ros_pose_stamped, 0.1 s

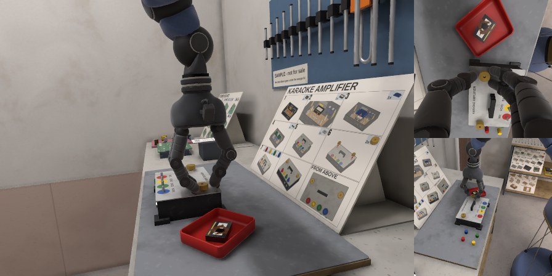R 637 -152 85, 0 0 -100, -97 26 0, 23, tips 0 -23 177, 15 22 179, -15 22 178. Base. Camera 419 -614 252, 45 88 -16, 88 -46 -7
pose: {position: {x: 0.6371, y: -0.1525, z: 0.0852}, orientation: {x: -0.608, y: 0.794, z: 0.002, w: 0.001}}
gripper: {position: 0.0234}
thumb: {thumb_x: 0.0000, thumb_y: -0.0235, thumb_z: 0.1769}
index: {index_x: 0.0152, index_y: 0.0225, index_z: 0.1787}
middle: {middle_x: -0.0152, middle_y: 0.0223, middle_z: 0.1784}
base: {forward: 0.0000, left: 0.0000, turn_left: 0.000}

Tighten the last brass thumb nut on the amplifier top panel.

pose: {position: {x: 0.6372, y: -0.1506, z: 0.0854}, orientation: {x: -0.756, y: 0.655, z: 0.001, w: 0.002}}
thumb: {thumb_x: 0.0000, thumb_y: -0.0230, thumb_z: 0.1769}
index: {index_x: 0.0152, index_y: 0.0226, index_z: 0.1787}
middle: {middle_x: -0.0152, middle_y: 0.0227, middle_z: 0.1784}
base: {forward: 0.0001, left: 0.0001, turn_left: 0.000}
